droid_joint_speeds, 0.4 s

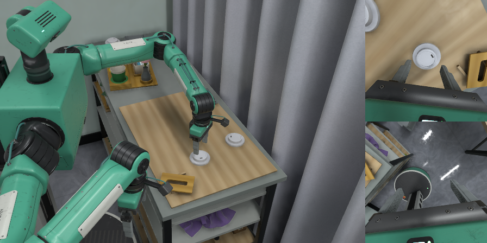R joints 121 85 -101 136 -74 102 -114, 356 -374 259, -1 0 -100, -23 -97 0, 110. L joints 88 29 -98 99 86 -81 40, 574 88 79, 0 0 -100, -51 -86 0, 67. Torso joints 625. Base. Camera 450 -998 1080, 4 78 -63, 100 -4 1

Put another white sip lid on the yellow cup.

[-0.01, 0.01, -0.01, 0.01, -0.02, -0.02, 0.00, 0.00, -0.13, -0.04, -0.09, -0.07, -0.15, 0.15, -0.01, 0.39, 0.008, 0.000, 0.000, 0.000]
